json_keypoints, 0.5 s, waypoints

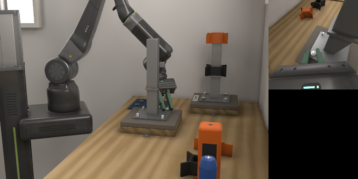R 437 -317 66, 0 -72 -70, -100 0 0, 21. Camera -20 -1540 438, 25 94 -23, 97 -26 -1
{"arm": {"points": [436.5, -230.7, 149.1, 457.4, -316.7, 65.6, 416.6, -316.9, 65.5]}}

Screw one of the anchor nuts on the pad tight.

{"arm": {"points": [438.9, -231.1, 148.5, 446.4, -317.4, 64.9, 426.4, -316.9, 64.9]}}
